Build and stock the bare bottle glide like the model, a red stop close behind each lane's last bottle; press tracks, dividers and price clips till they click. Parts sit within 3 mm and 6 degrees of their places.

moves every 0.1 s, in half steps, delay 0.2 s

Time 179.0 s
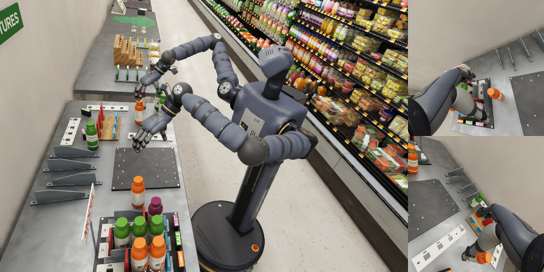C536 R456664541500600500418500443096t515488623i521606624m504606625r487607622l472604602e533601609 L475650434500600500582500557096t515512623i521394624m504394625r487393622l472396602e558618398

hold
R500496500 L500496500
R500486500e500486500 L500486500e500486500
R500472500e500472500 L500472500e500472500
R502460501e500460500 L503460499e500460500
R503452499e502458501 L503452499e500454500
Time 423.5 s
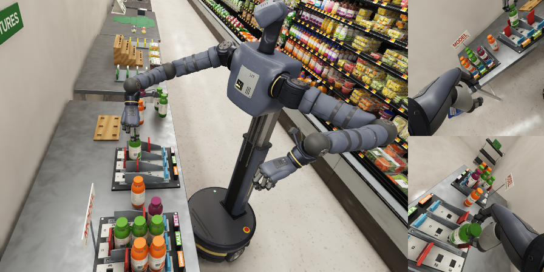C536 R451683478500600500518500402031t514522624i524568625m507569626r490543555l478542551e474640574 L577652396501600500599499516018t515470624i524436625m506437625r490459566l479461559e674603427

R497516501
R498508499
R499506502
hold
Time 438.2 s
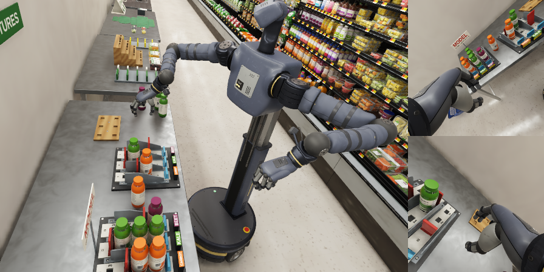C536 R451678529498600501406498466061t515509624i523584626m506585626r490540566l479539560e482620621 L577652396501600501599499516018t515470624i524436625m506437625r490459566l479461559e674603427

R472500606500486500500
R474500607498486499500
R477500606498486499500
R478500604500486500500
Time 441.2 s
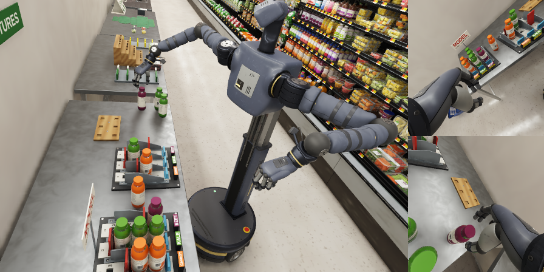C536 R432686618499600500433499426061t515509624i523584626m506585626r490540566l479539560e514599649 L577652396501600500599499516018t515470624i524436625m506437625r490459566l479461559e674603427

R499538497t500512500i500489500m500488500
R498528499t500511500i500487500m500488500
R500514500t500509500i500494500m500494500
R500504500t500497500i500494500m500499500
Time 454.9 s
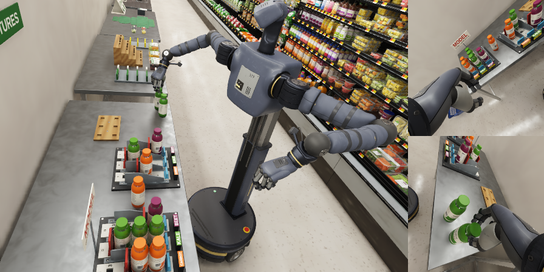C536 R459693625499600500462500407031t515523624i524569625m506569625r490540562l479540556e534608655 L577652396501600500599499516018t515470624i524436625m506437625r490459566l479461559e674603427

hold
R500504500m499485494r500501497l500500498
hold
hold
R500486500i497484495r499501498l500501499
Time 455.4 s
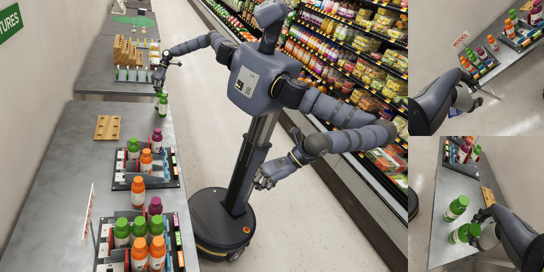C536 R459693625499600500462500407031t515522624i525568626m506568625r491541558l479540553e534608655 L577652396501600500599499516018t515470624i524436625m506437625r490459566l479461559e674603427

R500460500
R499426497
R501396494500498500500r500502499l500501499
R503384488
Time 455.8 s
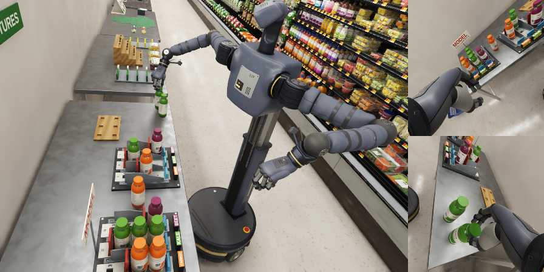C536 R458688625500600500462500407031t515523624i524569626m505568625r490542556l479541552e537606656 L577652396501600500599499516018t515470624i524436625m506437625r490459566l479461559e674604427

R502384481500498500500
R499390473498496499500
R497394462499496497500
R497408444501496498500
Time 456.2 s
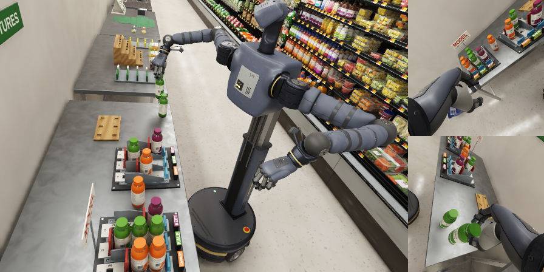C536 R459664622499600500464500407031t515523624i524569626m505568625r490543556l478542551e541601656 L577652396501600500599499516018t515470624i524436625m506437625r490459566l479461559e674604427

R498424422500494500500
R497446404500494500500e467498496
R498470392500494500500e457502494
R498486387498494499500e449500490
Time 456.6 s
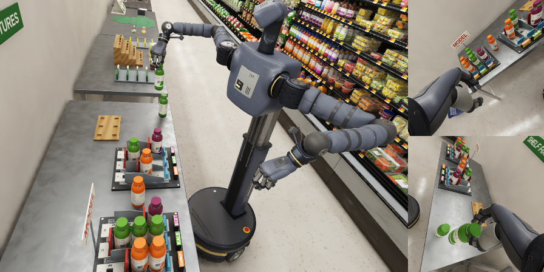C536 R458646609500600500467500406031t515523624i524569626m505568625r490543556l478542551e537598656 L577651396501600500599499516018t515470624i524436625m506437625r490459566l479461559e674603427

R500494388498494499500e444502488
R503494390500494500500
R506492389499496502500
R511494387497496501500
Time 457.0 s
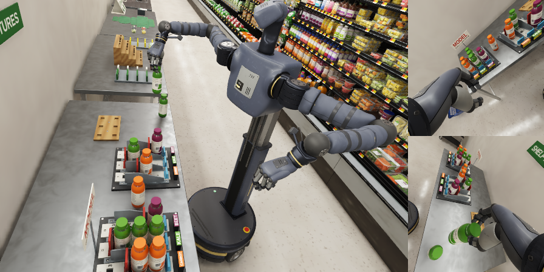C536 R458643585500600500471500404031t515523624i524569626m505568625r490543556l478542551e525599653 L577651396501600500599499516018t515470624i524436625m506437625r490459566l479461559e674603427

R513492388498494499500
R513492388500494500500
R513494388
R515494388500496500500t502531490i497483495m501486494
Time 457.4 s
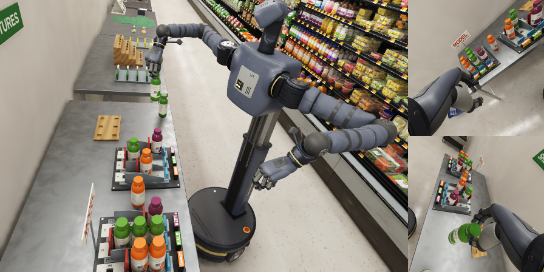C536 R460642561500600500475500403031t515523624i524569626m505568625r490543556l478542551e509600647 L577652396501600500599499516018t515470624i524436625m506437625r490459566l479461559e674603427

R517494389
R515492388497496501500
R514494390497496501500e420510418
R511494389e425504409
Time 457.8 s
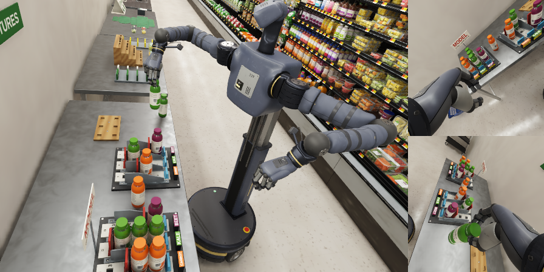C536 R463642537501600500478501402031t515523624i523569626m506568625r490543556l478542551e490604633 L577652396501600500599499516018t515470624i524436625m506437625r490459566l479461559e674603427

R511496389500498500500e430504403
R511498389500496500500e438508400
R508500390e446506395
R507512391499498502500
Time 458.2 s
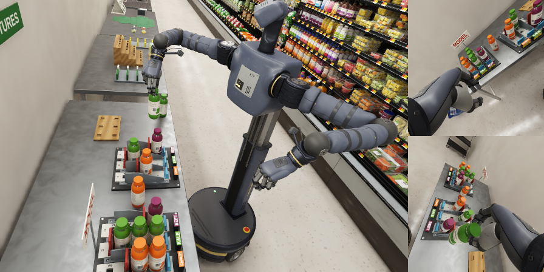C536 R465641513501600500480500402031t515523624i523569626m506568625r490543556l478542551e475606613 L577652396501600500599499516018t515470624i524436625m506437625r490459566l479461559e674603427

R508532398499496502500
R507558416
R503582435498496499500
R501594459
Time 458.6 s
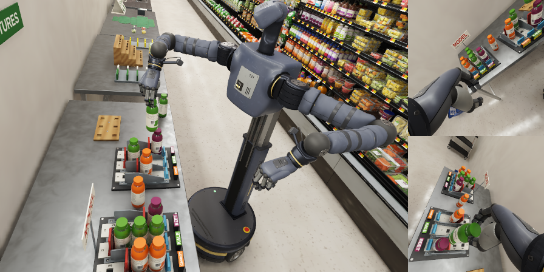C536 R467646490500600500483500401031t515523624i523569626m506568625r490543556l478542551e468609592 L577652396501600500599499516018t515470624i524436625m506437625r490459566l479461559e674604427

R501596478
R501580492499498502500e504528491
R501554498e504520495
R500528500e504514502
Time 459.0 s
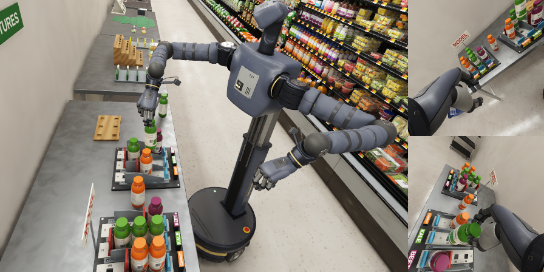C536 R467666482501600500484500401031t514523624i523569626m506568625r490543556l478542551e468618586 L577652396501600500599499516018t515470624i524436625m506437625r490459566l479461559e674604427

R501514503e502506501
hold
hold
hold
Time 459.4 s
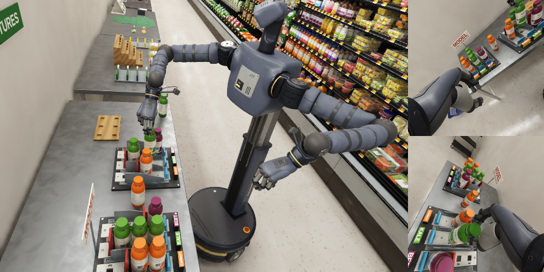C536 R467672482500600500485500401031t514523624i523569626m506568625r490543556l478542551e468620586 L577652396501600500599499516018t515470624i524436625m506437625r490459566l479461559e674603427

hold
hold
R502496501
hold
hold
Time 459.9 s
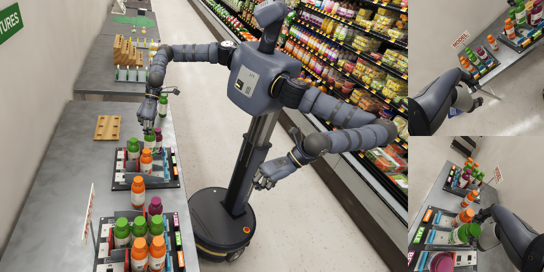C536 R467672482500600500485500401031t514523624i523569626m506568625r490543556l478542551e468620586 L577652396501600500599499516018t515470624i524436625m506437625r490459566l479461559e674603427

R500500500
R496510500499500502500
R492522499497502503500
R490540498497502503500
R489550500
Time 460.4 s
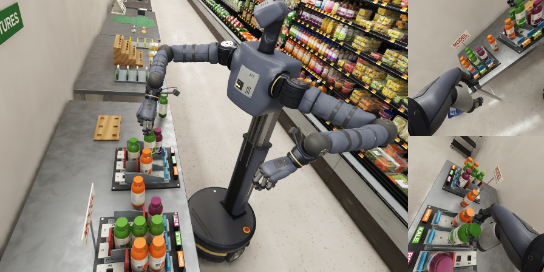C536 R466674481499600499485499401031t514523624i523569626m506568625r490543556l478542551e469621586 L577652396501600500599499516018t515470624i524436625m506437625r490459566l479461559e674603427

R492548499
R494538499
R496524498
R497516501
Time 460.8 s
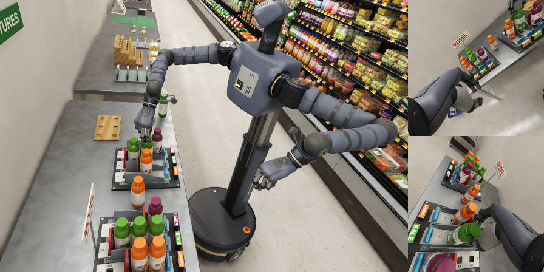C536 R464684481499600498484498401031t514523624i523569626m506568625r490543556l478542551e470626585 L577652396501600500599499516018t515470624i524436625m506437625r490459566l479461559e674603427

R498504499
R500500500
hold
Rt504531490i498483495
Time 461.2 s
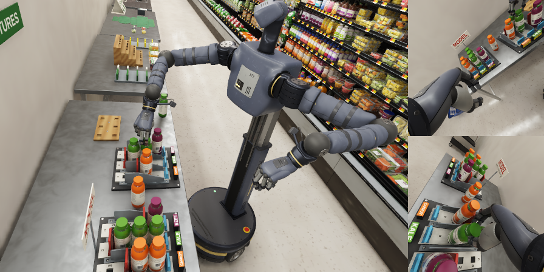C536 R464687481498600498484498401031t514523624i523569626m506568625r490543556l478542551e470627585 L577652396501600500599499516018t515470624i524436625m506437625r490459566l479461559e674603427

hold
R497496501
hold
hold
R500498500
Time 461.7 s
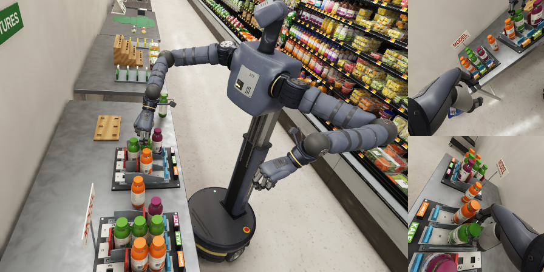C536 R463687481498600498484498401031t515523624i524569626m506568625r490543556l478542551e470627585 L577652396501600500599499516018t515470624i524436625m506437625r490459566l479461559e674603427

hold
R500498500
hold
hold
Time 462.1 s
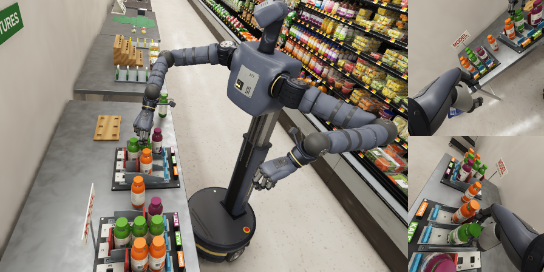C536 R463687481498600498484498401031t515523624i524569626m506568625r490543556l478542551e470627585 L577652396501600500599499516018t515470624i524436625m506437625r490459566l479461559e674603427

R502502501t502516496i499491498m500492497 Lt500509500i500491500m500491500
Rt501500500i500499500m500499500 Lt500518500i500483500m500482500
Rt500499500i500501500m500502500 Lt500520500i500481500m500480500
Rt500498500i500503500m500503500 Lt500513500m500487500
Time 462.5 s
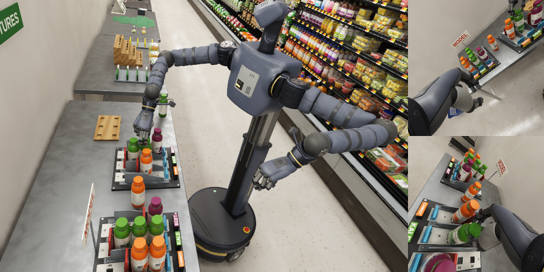C536 R463687481498600498484498401032t515522624i524569626m506568625r490543556l478542551e470627585 L577652396501600500599499516027t515474624i524432625m506432625r490459566l479461559e674603427

R502500501t500497500i500504500m500504500 Lt500506500
Rt500493500i500507500m500508500r500499502l500499501
Ri500508500m500508500r500496504l501497503
R500496500500502500500t500496500r500499505l501498505 L495500502
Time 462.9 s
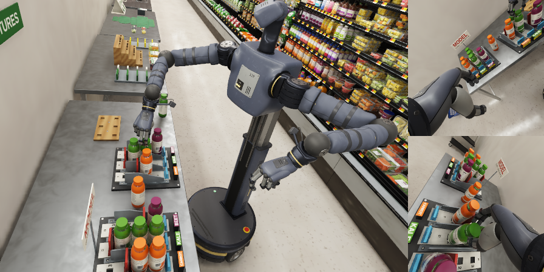C536 R463687481498600498484498401039t515519624i524573626m506572626r490543556l478542551e470627585 L577652396501600500599499516059t515490624i524416625m507416625r490459566l479461559e674603427

R500474504t500499500i500502500r500499503 L474506508
R498452514500504500500r500501505l500500502 L447516516
R496448549500508500500l500500502 L420526523500502500500
R494460587503510499500e509464583 L403532526
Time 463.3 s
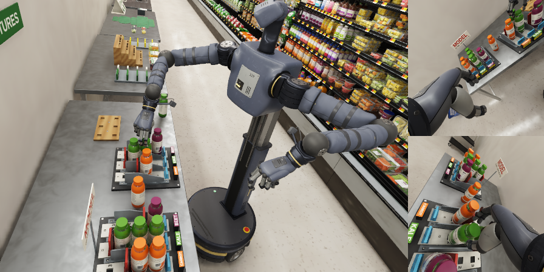C536 R464683482498600498483498401051t515514624i524580626m506579626r490541561l479539555e470625587 L574653397501600501599499516060t515491624i524416625m507416625r490459566l479461559e670602423

R495468609503508499500r500500502l500500502 L396534532499502502500
R496470612501506498500l500500502 L394532531499502502500
R495470609501508498500r500499501 L395532530
R496468608501510498500r500499501l501500502 L396530528
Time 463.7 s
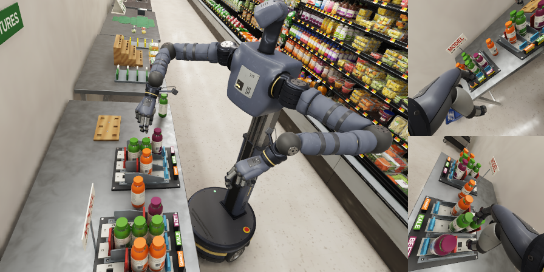C536 R463675500498600499477498403051t515514624i524579626m506579626r490541565l478539558e474618606 L553660402501600501599499514060t515491624i524416625m506416625r490459566l479461559e653603409

R494466607501512498500 L395530525
R494464607501512498500 L395528525499498502500e386510466
R492462606501514498500 L394528527
R492460606501514498500 L394526527497496501500
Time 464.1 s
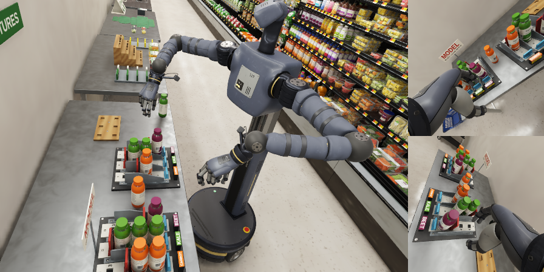C536 R461668523499600499469499405051t515514624i524579626m506579626r490540566l479539560e486610627 L530666408501600501599499514060t515491624i524416625m506416625r490459566l479461559e629606400

R494462607501514498500 L394526527
R492462606503512499500 L395526525499496502500
R492464606503512499500 L395528525
R493466604501510498500e588474548 L393528524499498502500e391514519
